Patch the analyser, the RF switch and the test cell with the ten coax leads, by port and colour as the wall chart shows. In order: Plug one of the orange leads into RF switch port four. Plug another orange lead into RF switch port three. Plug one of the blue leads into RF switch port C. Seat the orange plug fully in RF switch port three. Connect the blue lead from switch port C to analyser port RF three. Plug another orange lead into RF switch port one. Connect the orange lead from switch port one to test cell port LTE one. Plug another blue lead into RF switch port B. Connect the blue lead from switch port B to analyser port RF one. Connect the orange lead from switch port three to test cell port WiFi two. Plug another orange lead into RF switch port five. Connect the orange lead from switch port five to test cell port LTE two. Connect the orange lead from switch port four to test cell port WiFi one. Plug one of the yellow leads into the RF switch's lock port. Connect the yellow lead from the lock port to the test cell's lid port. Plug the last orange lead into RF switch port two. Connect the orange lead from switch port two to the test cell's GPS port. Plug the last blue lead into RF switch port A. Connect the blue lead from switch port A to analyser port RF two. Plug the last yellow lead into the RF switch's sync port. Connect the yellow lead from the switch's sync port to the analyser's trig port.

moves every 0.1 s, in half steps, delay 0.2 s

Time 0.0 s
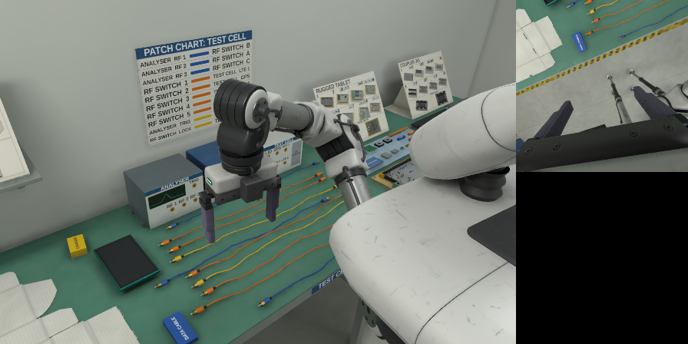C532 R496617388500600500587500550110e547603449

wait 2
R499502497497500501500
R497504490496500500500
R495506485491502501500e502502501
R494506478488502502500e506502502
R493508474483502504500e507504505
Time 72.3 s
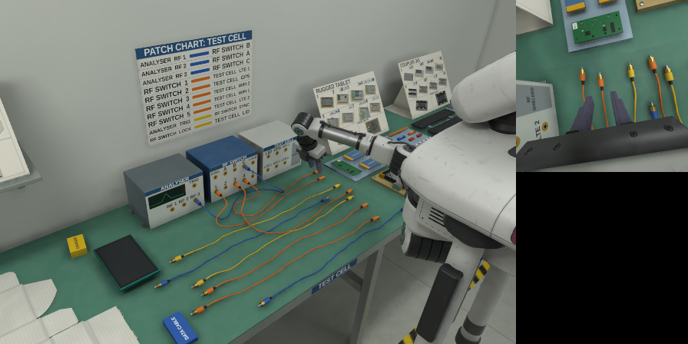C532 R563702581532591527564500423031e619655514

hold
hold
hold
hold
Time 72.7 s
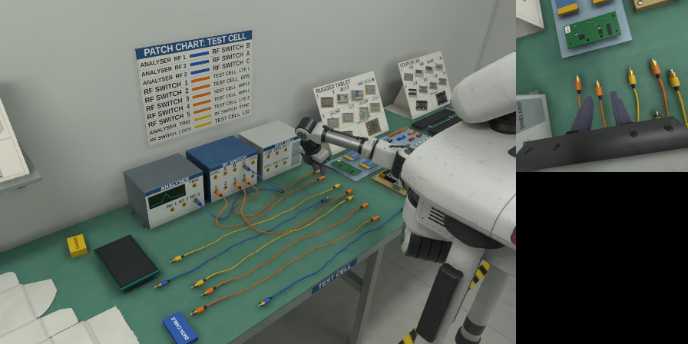C532 R566706583533591526562500421031e620658514

R503516508500502500500
R508532518500504500500
R511542521500504500500e490516502
R510542516500504500500e496512499
R506536511
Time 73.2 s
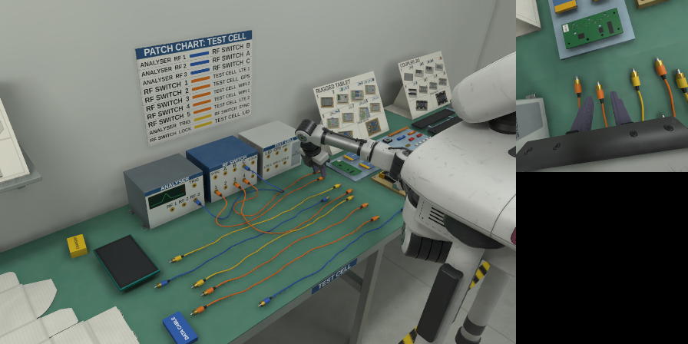C532 R567710585534591526560500420031e619659514

R505528507
R503516503
hold
hold
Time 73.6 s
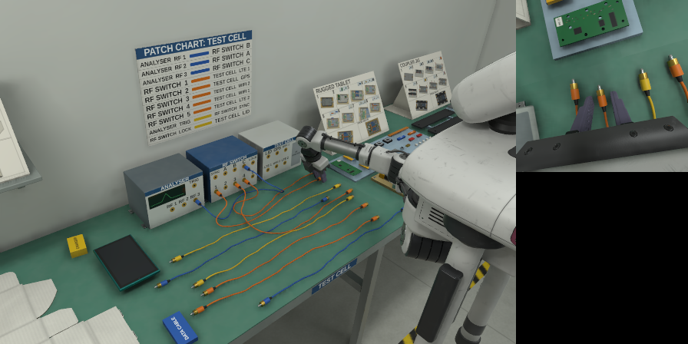C532 R569717587534591525559500419031e618662514

R502504501500500500469
hold
hold
hold
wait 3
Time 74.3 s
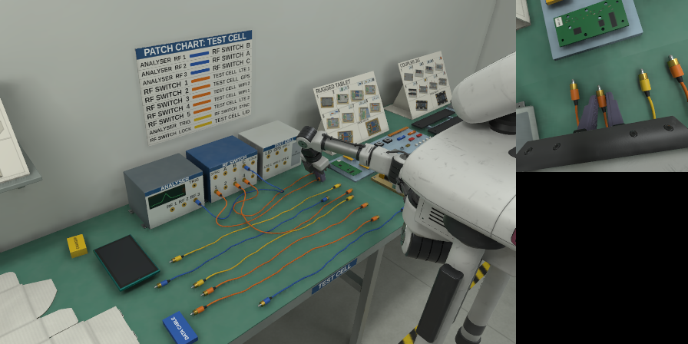C532 R569717587534591525559500420013e618662514

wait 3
R496484499500498500500
R491464495500494500500
R484450491500482500500
R478454489500470500500
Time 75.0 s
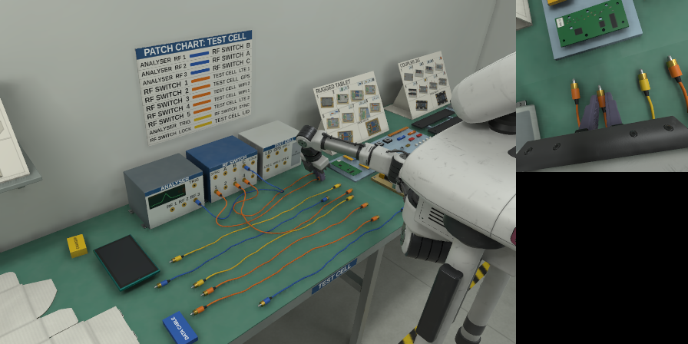C532 R568715587534591525560500420013e618662514

R474462490500464500500e518474497
R470472489500460500500
R465478488500460500500
R464480490500460500500
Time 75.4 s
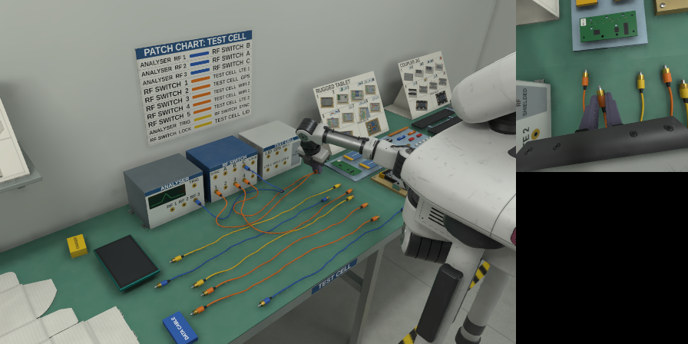C532 R563706585528591532576500435013e621657514

R462484488500460500500
R462488488500460500500
R461490487500462500500e507492498
R460492489499462502500e503490500
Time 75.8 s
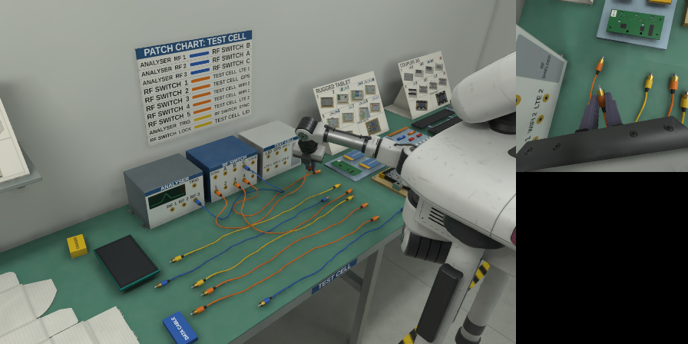C532 R556702582517590539592500460013e624655513

R460494489499460502500
R460496489500460500500
R460498489500460500500
R458500487500460500500
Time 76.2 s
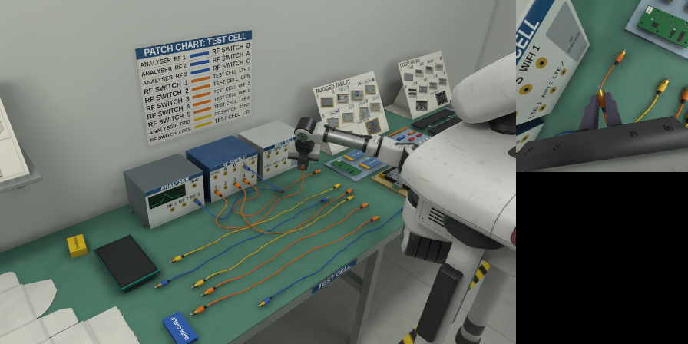C532 R547701580505591542599500488013e625654513

R460504489500460500500
R460506489500460500500e496500502
R458506490500460500500
R458506490500462500500
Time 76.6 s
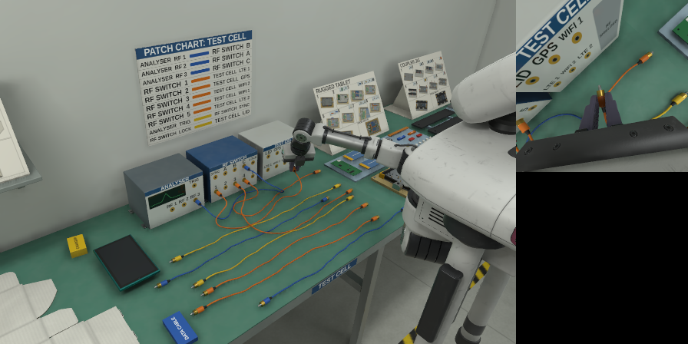C532 R539701577493591542598500518013e624656513

R460508491500462503500
R461512493500462503500
R463516497500464500500
R464518498500468500500
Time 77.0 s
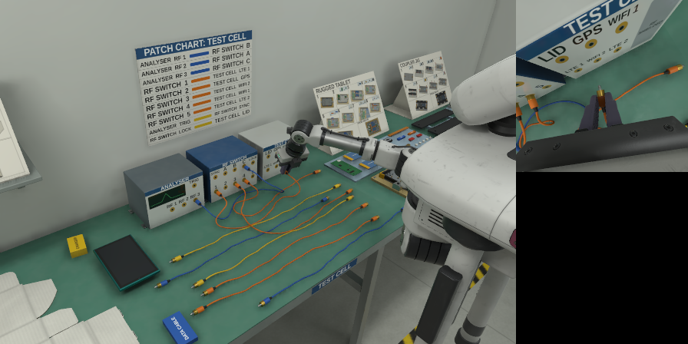C532 R530703575481591538589500545013e623657513

R470522501500478500500e482510503
R479522503500488500500e485504502
R489514504
hold
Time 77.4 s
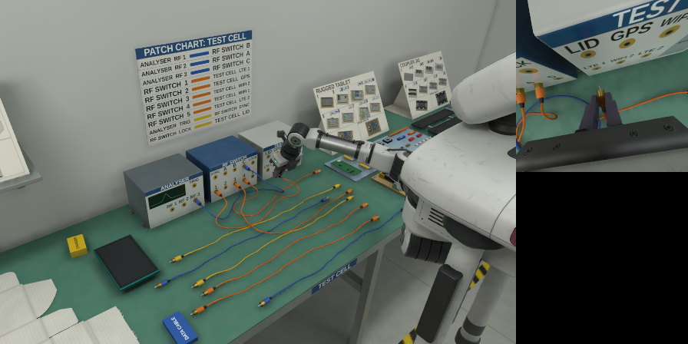C532 R523707575474591533579500562013e620660514

hold
hold
hold
hold
